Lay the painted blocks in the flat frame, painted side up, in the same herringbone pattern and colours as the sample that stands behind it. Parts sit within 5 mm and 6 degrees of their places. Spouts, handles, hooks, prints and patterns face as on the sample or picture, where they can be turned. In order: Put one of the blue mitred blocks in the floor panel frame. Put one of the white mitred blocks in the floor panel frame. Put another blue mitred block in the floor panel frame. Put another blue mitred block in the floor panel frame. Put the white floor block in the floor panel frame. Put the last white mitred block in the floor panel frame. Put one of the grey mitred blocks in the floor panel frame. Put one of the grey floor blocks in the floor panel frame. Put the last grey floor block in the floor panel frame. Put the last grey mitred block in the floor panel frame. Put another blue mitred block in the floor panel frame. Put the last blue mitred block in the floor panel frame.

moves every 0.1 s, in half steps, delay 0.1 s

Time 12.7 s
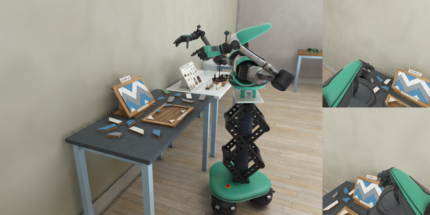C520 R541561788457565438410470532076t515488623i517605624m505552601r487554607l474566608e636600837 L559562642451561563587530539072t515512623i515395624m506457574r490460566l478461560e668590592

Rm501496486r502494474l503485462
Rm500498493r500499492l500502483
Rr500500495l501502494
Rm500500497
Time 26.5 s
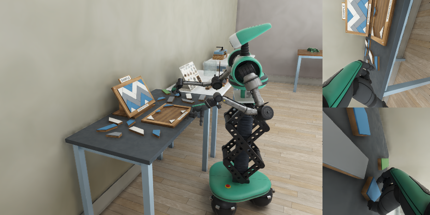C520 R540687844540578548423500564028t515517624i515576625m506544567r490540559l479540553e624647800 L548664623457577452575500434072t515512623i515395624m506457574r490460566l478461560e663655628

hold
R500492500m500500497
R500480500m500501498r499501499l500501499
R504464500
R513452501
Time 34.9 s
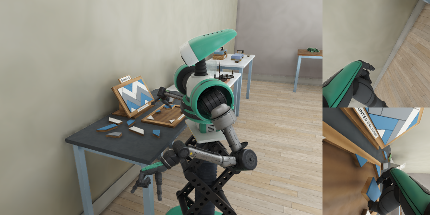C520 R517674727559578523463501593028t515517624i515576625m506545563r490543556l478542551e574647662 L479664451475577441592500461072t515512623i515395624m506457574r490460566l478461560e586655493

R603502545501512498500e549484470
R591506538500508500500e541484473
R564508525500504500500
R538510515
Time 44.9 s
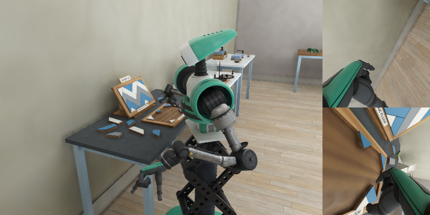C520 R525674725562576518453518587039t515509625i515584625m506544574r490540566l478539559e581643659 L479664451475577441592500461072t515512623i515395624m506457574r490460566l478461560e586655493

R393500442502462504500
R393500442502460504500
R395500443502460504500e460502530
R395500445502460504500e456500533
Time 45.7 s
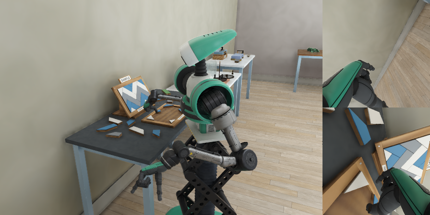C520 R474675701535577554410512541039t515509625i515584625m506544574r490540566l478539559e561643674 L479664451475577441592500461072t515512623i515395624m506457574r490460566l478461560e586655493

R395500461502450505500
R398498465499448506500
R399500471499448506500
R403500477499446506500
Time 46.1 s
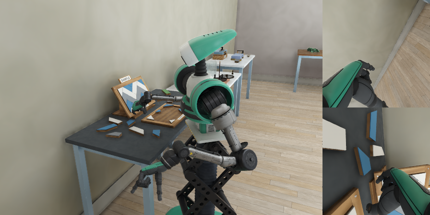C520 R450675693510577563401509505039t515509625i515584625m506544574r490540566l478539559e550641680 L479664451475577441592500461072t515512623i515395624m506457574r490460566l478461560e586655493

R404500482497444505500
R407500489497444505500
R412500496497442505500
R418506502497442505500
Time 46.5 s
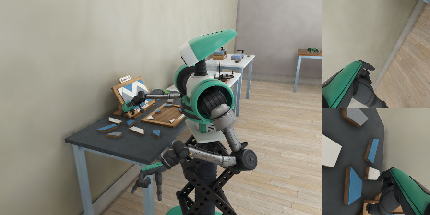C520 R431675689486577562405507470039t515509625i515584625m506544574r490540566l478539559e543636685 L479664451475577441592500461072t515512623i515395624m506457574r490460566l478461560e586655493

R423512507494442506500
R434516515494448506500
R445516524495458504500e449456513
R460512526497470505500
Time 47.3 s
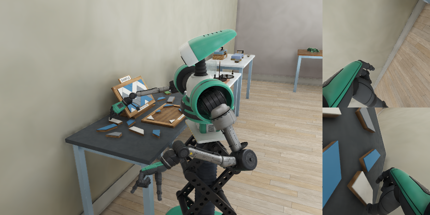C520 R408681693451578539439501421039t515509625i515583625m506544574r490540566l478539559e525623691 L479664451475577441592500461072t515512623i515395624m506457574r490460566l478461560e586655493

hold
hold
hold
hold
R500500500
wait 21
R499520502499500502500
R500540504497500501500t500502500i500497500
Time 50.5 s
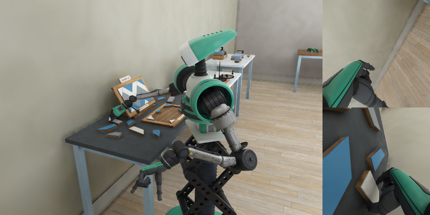C520 R407688693451578538439500421030t515515625i515576626m506544574r490540566l478539559e524627688 L479664451475577441592500461072t515512623i515395624m506457574r490460566l478461560e586655493

Rt501505499i501492499m500500499r500500499
Rt501512498i502484497m500500497r500500497l501500497
Rt501518497i502480496
Ri502482496m500500497r500500497
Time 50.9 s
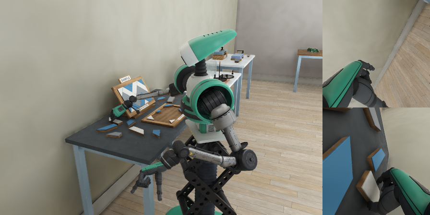C520 R407688693451578538439500421029t515515625i515575625m506544572r490540564l479539558e524627688 L479664451475577441592500461072t515512623i515395624m506457574r490460566l478461560e586655493

Rt501521496i502480495m500500497r500500497l501500498
Rm500500497l501500498
Rt502520496m500500497r500500497l500500498
hold
Rm500500497r500501497l500500498
hold
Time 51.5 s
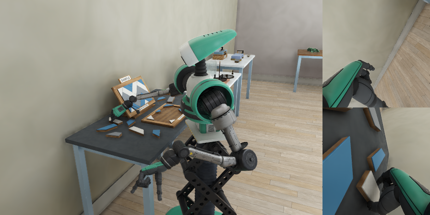C520 R407688693451578538439500421028t515516624i514574625m506544567r490540559l479539554e524627688 L479664451475577441592500461072t515512623i515395624m506457574r490460566l478461560e586655493

R500490500m500500497l500501498
R500478500t501520497m500500497r499501499
R504462498500498500500
R510450490500494500500
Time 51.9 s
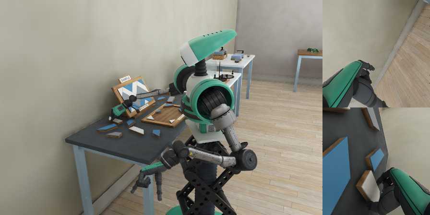C520 R408685693451578538439500421029t515516624i514574625m506544563r490541557l478540552e525625690 L479664451475577441592500461072t515512623i515395624m506457574r490460566l478461560e586655493

R524448477500482500500t500521496i503481496m500501500r500501499l500501499
R542456459500470500500
R560472447500458500500
R574490443500450500500
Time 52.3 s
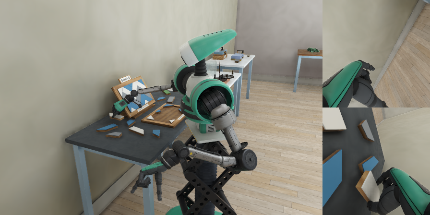C520 R414674686445578529453500412029t515516624i515574625m506545563r490542556l478541551e533619693 L479664451475577441592500461072t515512623i515395624m506457574r490460566l478461560e586655493

R589500449500446500500
R597502459500448500500
R609502474500456500500
R618502491501468498500e584518481
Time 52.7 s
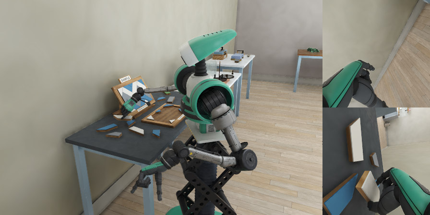C520 R433674675437578507489501401029t514516624i515574625m506545563r490542556l478541551e547626690 L479664451475577441592500461072t515512623i515395624m506457574r490460566l478461560e586655493

R619502513499488497500e601512472
R616502534498508499500e610510461
R608500552500526500500e611512446
R600502563501538498500e599528427
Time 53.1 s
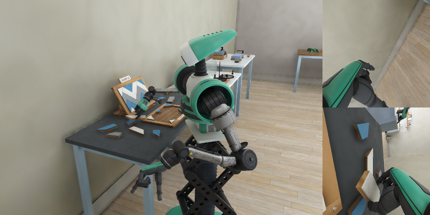C520 R456674678437578503496500400029t514516624i515574625m506545563r490542556l478541551e564628685 L479664451475577441592500461072t515512623i515395624m506457574r490460566l478461560e586655493

R587500570498548499500e580544412
R579502572498552499500t502520496r500501500e566536416
R570502574500554500500e551524426
R565502576501556498500e535526430
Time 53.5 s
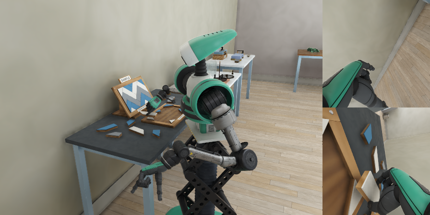C520 R477674695443578526459500409029t515516624i515574625m506545563r490543556l478541551e585636664 L479664451475577441592500461072t515512623i515395624m506457574r490460566l478461560e586655493

R558502576500556500500e524520442
R554502579500556500500e522508457
R553500581500556500500
R549500583500556500500
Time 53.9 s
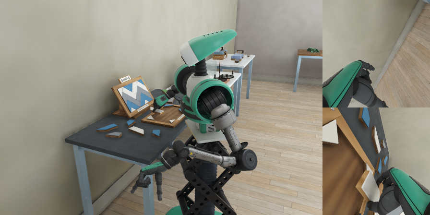C520 R489674710456578545429500430029t515516624i515574625m506545563r490543556l478541551e589638656 L479664451475577441592500461072t515512623i515395624m506457574r490460566l478461560e586655493

R544508580500552500500
R538516575500546500500
R528518555500534500500
R517514535501522498500
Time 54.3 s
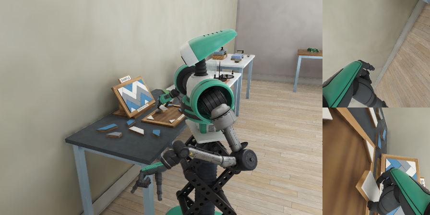C520 R500675728476578558408500462029t515516624i515574625m506545563r490543556l478541551e590639653 L479664451475577441592500461072t515512623i515395624m506457574r490460566l478461560e586655493

R509508517
hold
R500500500
R500500500500502500500
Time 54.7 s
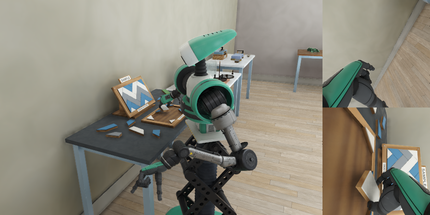C520 R503677733482578560404501471029t515516624i515574625m506545563r490543556l478541551e589640653 L479664451475577441592500461072t515512623i515395624m506457574r490460566l478461560e586655493

hold
hold
hold
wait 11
Rt503520496
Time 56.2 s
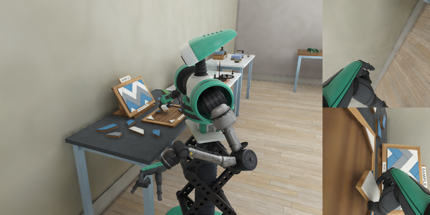C520 R503678733483578560404501472029t515516624i515574625m506545563r490543556l478541551e589640653 L479664451475577441592500461072t515512623i515395624m506457574r490460566l478461560e586655493

hold
R498502499
R497508501
R496514502499498502500
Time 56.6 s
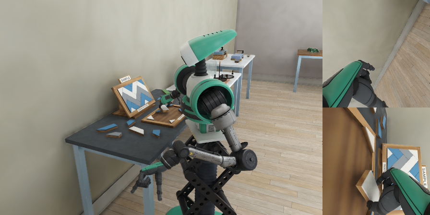C520 R502678733483578560404501471029t517516624i515574625m506545563r490543556l478541551e589640653 L479664451475577441592500461072t515512623i515395624m506457574r490460566l478461560e586655493

R499516502
R502516501498500503500t500520496
R503514502498500512500
R505510503494500522500
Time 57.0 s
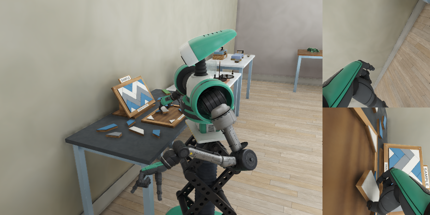C520 R502682734480578559404498471029t516516624i515574625m506545563r490543556l478541551e588641652 L479664451475577441592500461072t515512623i515395624m506457574r490460566l478461560e586655493

R507506504492500526500
R505504503492500523500
R502502501495500513500
hold
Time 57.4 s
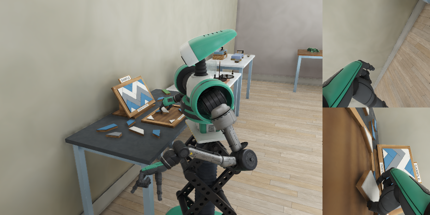C520 R503683734466577555406479471029t516516624i515574625m506545563r490543556l478541551e586646648 L479664451475577441592500461072t515512623i515395624m506457574r490460566l478461560e586655493

hold
R501498498
hold
hold
hold
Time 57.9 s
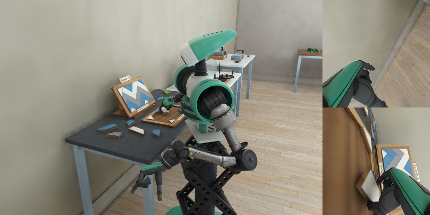C520 R503683734466577555406479471029t516516624i515574625m506545563r490543556l478541551e586646648 L479664451475577441592500461072t515512623i515395624m506457574r490460566l478461560e586655493

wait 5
Rt499519496i502480495
hold
hold
hold
Rt502520497
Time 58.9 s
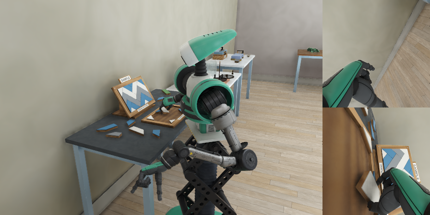C520 R503683734466577555406479471029t514515624i515574625m506545563r490543556l478541551e586646648 L479664451475577441592500461072t515512623i515395624m506457574r490460566l478461560e586655493

hold
hold
hold
hold
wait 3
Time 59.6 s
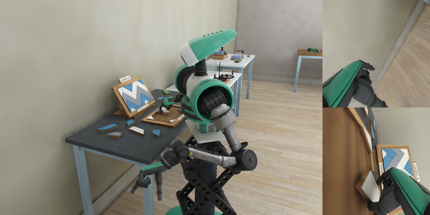C520 R503683734466577555406479471029t515515624i515574625m506545563r490543556l478541551e586646648 L479664451475577441592500461072t515512623i515395624m506457574r490460566l478461560e586655493

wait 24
Rt501520497i503482496
R500502500t500510499i501491499
Rt500499500i499500500
Ri499501500
Rt500498500i500501500
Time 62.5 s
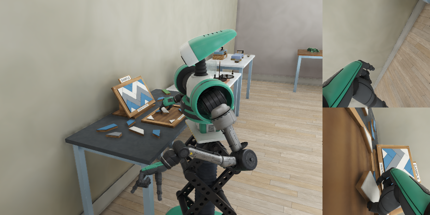C520 R503683734466577555406479471032t515513624i514575625m506545563r490543556l478541551e586646648 L479664451475577441592500461072t515512623i515395624m506457574r490460566l478461560e586655493

R494500499t500498500i500502500
R490500497t500495500i500507500m500499504r500499502l500499502
R490500497t500496500i500508500m500498507r500500504l501498505
R494498499t500498500m500498507r500499505
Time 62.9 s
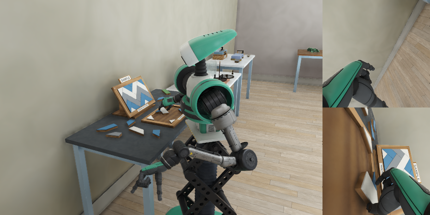C520 R501684733466577555406479471038t515510624i515581626m506544567r490542558l478540553e585646648 L479664451475577441592500461072t515512623i515395624m506457574r490460566l478461560e586655493

R497496498m500500506r500499503
R498492499m500501504r500497504l500500502
R500484500
R497476498t500501500m500500502r500499503l500500502
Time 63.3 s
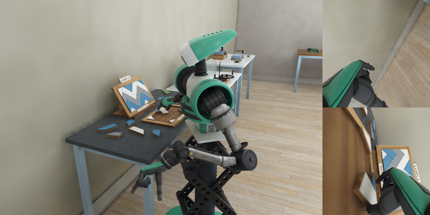C520 R501682733466577555406479471040t515509624i515584625m506544573r490540563l478539557e586646648 L479664451475577441592500461072t515512623i515395624m506457574r490460566l478461560e586655493

R485466487501500498500r500500502
R466464474t500501500l500500502
R442476453500500496500
R419492436502502492500r500501501
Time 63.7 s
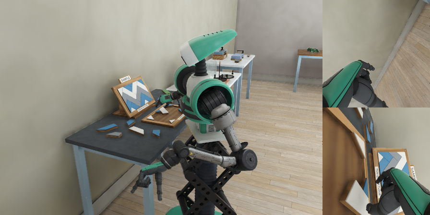C520 R496676729468577555406481471039t515509624i515584625m506543574r490540565l478539559e587644649 L479664451475577441592500461072t515512623i515395624m506457574r490460566l478461560e586655493

R403498424502504492500l501500501
R397500418502506492500e463524513
R395500417502512492500e450528515
R395500417500520491500e423548498
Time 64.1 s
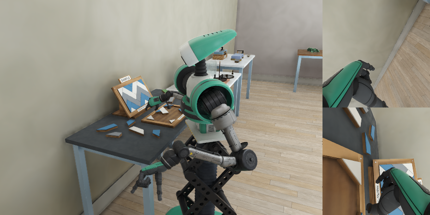C520 R475676713475578558404488475039t515510624i515584625m506543574r490541566l479539560e582648651 L479664451475577441592500461072t515512623i515395624m506457574r490460566l478461560e586655493

R396498420500530491500e396560485
R398500421500540491500e380556480
R404506430500550491500e368548473
R411514438500556491500e363534470
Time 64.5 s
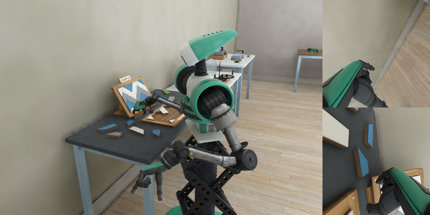C520 R450677694499579561400495505039t515510624i515584625m506544574r490541566l479539560e553661647 L479664451475577441592500461072t515512623i515395624m506457574r490460566l478461560e586655493

R426520449499554493500e374516475
R442518460498548495500e392504471
R462516474500536496500e425498478
R478512485499522497500e456496493
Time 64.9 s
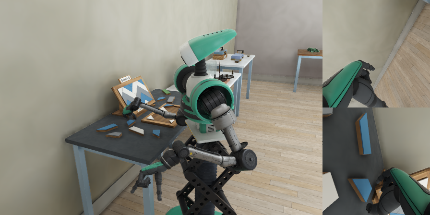C520 R438680685523579557407500537039t515510624i515584625m506544574r490541566l479539560e533663643 L479664451475577441592500461072t515512623i515395624m506457574r490460566l478461560e586655493

hold
R500502500500502500500
hold
hold
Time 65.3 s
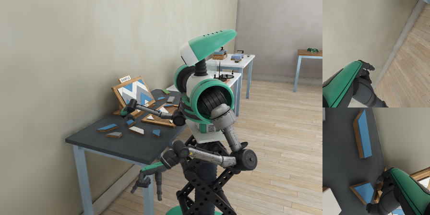C520 R437681684527578556410501543039t515510624i515584625m506544574r490541566l479539560e527663642 L479664451475577441592500461072t515512623i515395624m506457574r490460566l478461560e586655493

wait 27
R500502500
R498516499
R498530499497500501500t500502500i500497500
R500528500t500508500i500492500
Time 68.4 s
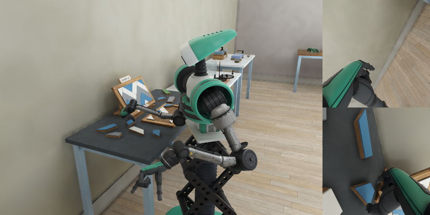C520 R437683683527578556410501543039t515510624i515584625m506544574r490541566l479539560e528663642 L479664451475577441592500461072t515512623i515395624m506457574r490460566l478461560e586655493

R500516500t500511500i500488500
R500506500t500511500i500490500
Rt500499500i500498500
Rt501506499i501492499m500500499r500500499l500500499
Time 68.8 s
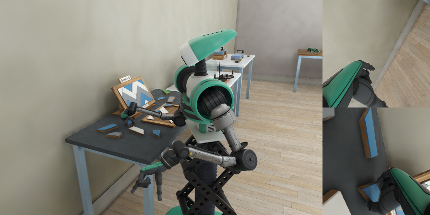C520 R437687683527579555410501543030t514515625i514577626m506543574r490541566l479539560e528663641 L479664451475577441592500461072t515512623i515395624m506457574r490460566l478461560e586655493

Rt502513498i503485497m500500497r500500497l500500497
Rt502518497i503481496
Rm500500497r500500497l501500497
Rt502520496i502480495m500500497r500500497
Rm500500497l501501498
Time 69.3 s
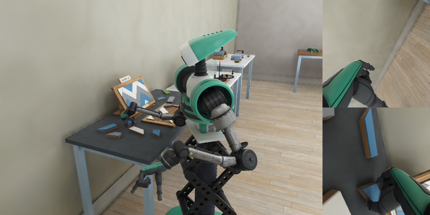C520 R437687683527579555410501543028t515517624i515575625m506544569r490540562l479539556e529663641 L479664451475577441592500461072t515512623i515395624m506457574r490460566l478461560e586655493

Rm500500497r500500497l500500498
hold
Ri502480496m500500497r500500497l500500498
hold
R501490498m500500497r499501498l500501498
R501478498
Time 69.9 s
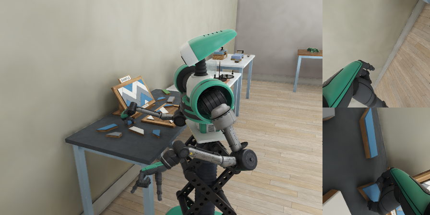C520 R437687683527579555410501543028t515517624i515575625m506544565r491540558l479540553e529663641 L479664451475577441592500461072t515512623i515395624m506457574r490460566l478461560e586655493

R504462505500502500500
R510450510500506500500m500501499r500501499l500501499
R530450524501516498500
R552456539501526498500
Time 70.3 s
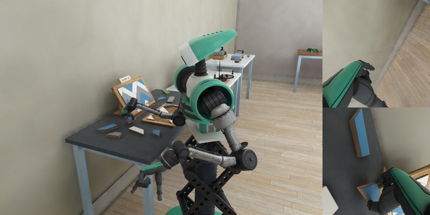C520 R440677686530579553412501548028t516517624i515575625m506544563r490542557l478541551e527663642 L479664451475577441592500461072t515512623i515395624m506457574r490460566l478461560e586655493

R571472554500534500500t501519496r500501499
R583488565500540500500
R590498569501544498500
R591500570501546498500
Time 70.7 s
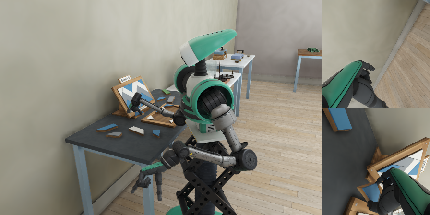C520 R458673699544579543430501571028t516516624i515575625m506545563r490542556l478541551e531663643 L479664451475577441592500461072t515512623i515395624m506457574r490460566l478461560e586655493

R591500570501546498500
R590500572501544498500e515496518
R586508567501542498500e517496519
R578516561503538499500
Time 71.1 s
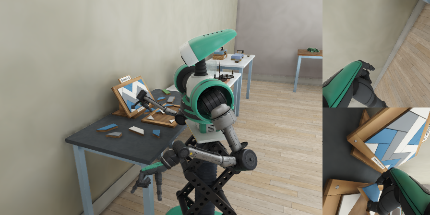C520 R478674713556579526457501590028t516516624i515575625m506545563r490542556l478541551e534663646 L479664451475577441592500461072t515512623i515395624m506457574r490460566l478461560e586655493

R558518547503528499500
R536514530500518500500
R515506513
R505502503
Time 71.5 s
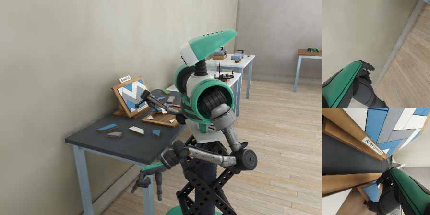C520 R487677720559579517471501596028t516516624i515575625m506545563r490542556l478541551e535662647 L479664451475577441592500461072t515512623i515395624m506457574r490460566l478461560e586655493

R500500500501500498500
Rt500520496r500501500
hold
hold
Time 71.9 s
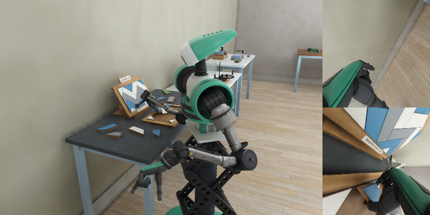C520 R487677720560578518471501596028t515517624i515575625m506545563r490543556l478541551e535662647 L479664451475577441592500461072t515512623i515395624m506457574r490460566l478461560e586655493

hold
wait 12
R502508501499500502500
R502514501499498502500
R500518500
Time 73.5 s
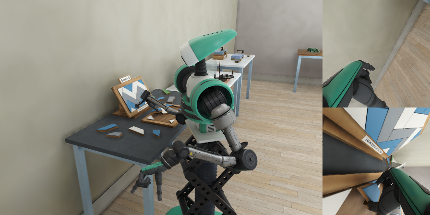C520 R487678720559579517471501596028t515517624i515575625m506545563r490543556l478541551e536663646 L479664451475577441592500461072t515512623i515395624m506457574r490460566l478461560e586655493

R501516498
R503510499
hold
R502502501
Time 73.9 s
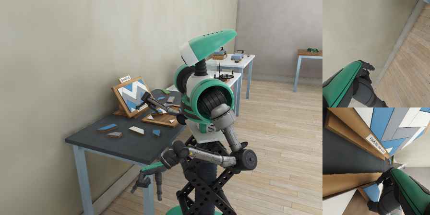C520 R488681720559579518470501595028t515517624i515575625m506545563r490543556l478541551e537663646 L479664451475577441592500461072t515512623i515395624m506457574r490460566l478461560e586655493

R503502499502500501500
R502504497511500504500
R501506494521500507500e536502497
R502504492526500508500e548498509
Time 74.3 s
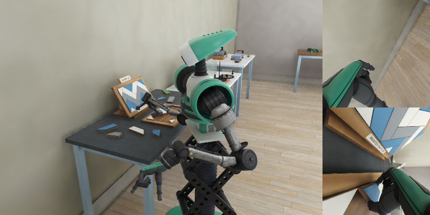C520 R488682720558579521470497595028t515517624i515575625m506545563r490543556l478541551e538663645 L479664451475577441592500461072t515512623i515395624m506457574r490460566l478461560e586655493

R503504490526500508500e545494514
R501502494516500504500e527496509
hold
hold
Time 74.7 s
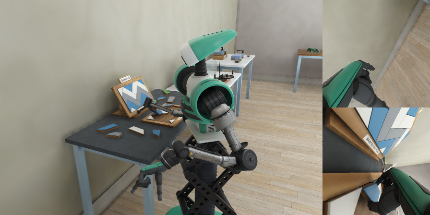C520 R488683719554577534471479593028t515517624i515575625m506545563r490543556l478541551e547662647 L479664451475577441592500461072t515512623i515395624m506457574r490460566l478461560e586655493

hold
hold
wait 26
Rt502519497
hold
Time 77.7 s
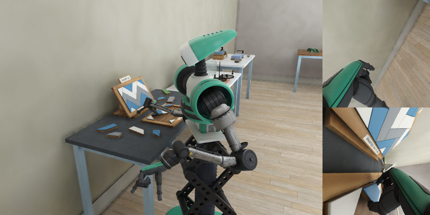C520 R488683719554577534471480593028t515517624i515575625m506545563r490543556l478541551e547663646 L479664451475577441592500461072t515512623i515395624m506457574r490460566l478461560e586655493

hold
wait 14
R500500500t500510499i501490499
R500502500t500501500i500499500
Rt500499500i500501500
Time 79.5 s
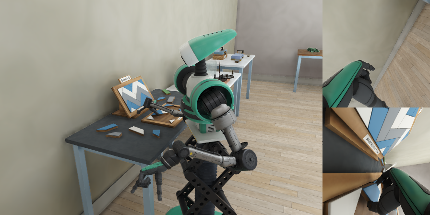C520 R488683719554577534471480593029t515516624i515575626m506545563r490543556l478541551e547663646 L479664451475577441592500461072t515512623i515395624m506457574r490460566l478461560e586655493

R499500502t500499500i500501500
R499498506t500498500i500502500
R498498512t500498500i500502500
R496500511t500494500i500507500m500499504r500498503l500500502
